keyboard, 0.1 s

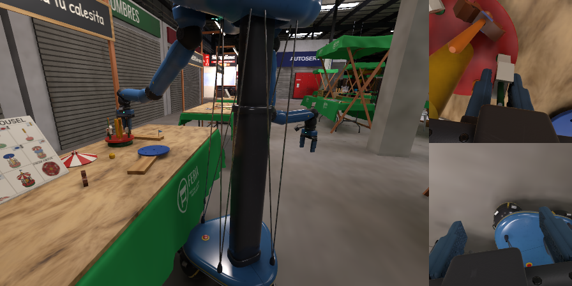R 615 397 1241, 0 100 0, 24 0 -97, 94. L -587 285 1310, 0 100 0, 100 0 -6, 24. Base. Camera 1168, 0 28 96, 100 -1 0

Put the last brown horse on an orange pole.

L> r7 z7
